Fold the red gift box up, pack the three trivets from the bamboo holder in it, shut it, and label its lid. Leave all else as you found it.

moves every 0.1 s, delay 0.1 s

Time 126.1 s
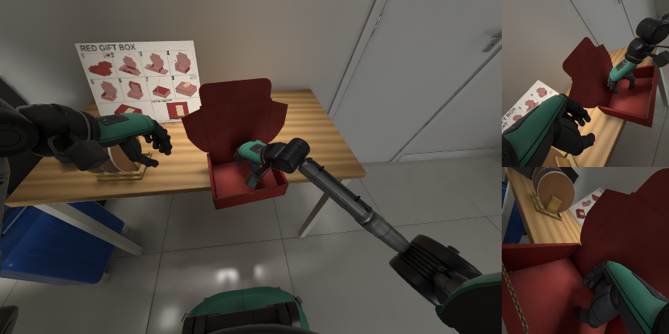C551 R496611340488597520437477575041t515519624i521575625m504575625r488576621l472578609e583592264 L449573318508598516458517411021t515471625i521435626m504435626r487435622l473433610e400587239

R496501501503518503500
R496501502503518503500
R495501503503518503500
R495501505503517503500
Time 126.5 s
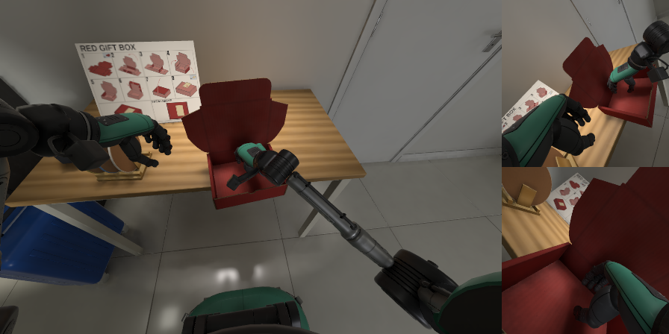C551 R495611341489596526457472586041t515519624i521575625m504575625r488576621l472578609e577596259 L449573318508598516457517411021t515471625i521435626m504435626r487435622l473433610e400587239

R494501514502512502500
R494501522501507500500
R496500529500505499500
R498500531500505500500
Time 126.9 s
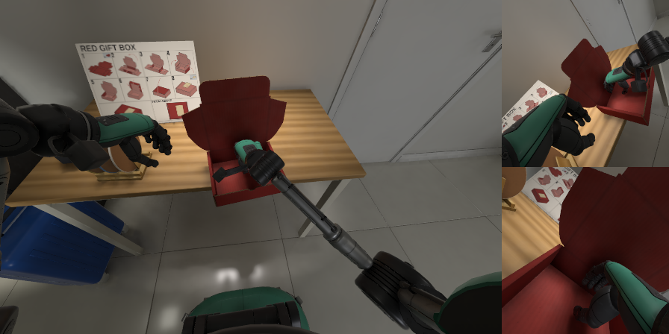C551 R493612350491595529472469591041t515519624i521575625m504575625r488576621l472578609e566599261 L449573318508598516457517411021t515471625i521435626m504435626r487435622l473433610e400587239

R499500532500506500500
R499500531500506500500
R499499531501506500500e492488524
R501497528500506500500e497486525
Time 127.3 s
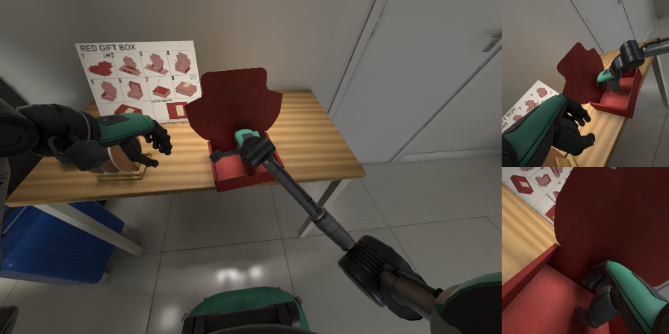C551 R492612363494595530480469593041t515519624i521575625m504575625r488576621l472578609e560595269 L449573318508598516457517411021t515471625i521435626m504435626r487435622l473433610e400587239

R508484512498502499500e505489518
R514470493496498500500t500497500i500503500m500502500r500502500l500502500e512493508
R521464481496496499500
R525466477496496499500
